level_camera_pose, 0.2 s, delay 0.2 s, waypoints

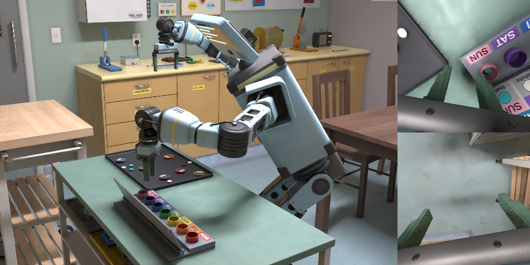R -164 367 2291, -1 100 0, -80 -1 -60, 110. L -172 618 1501, -1 100 0, -27 0 -96, 40. Base. Camera 702, 0 29 96, 100 0 0
R459592823499600500420499440110 L457654625499600500473500404040 B500500500

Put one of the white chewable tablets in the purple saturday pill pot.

R459592823499600500420499439110 L469658648500600500448500415036
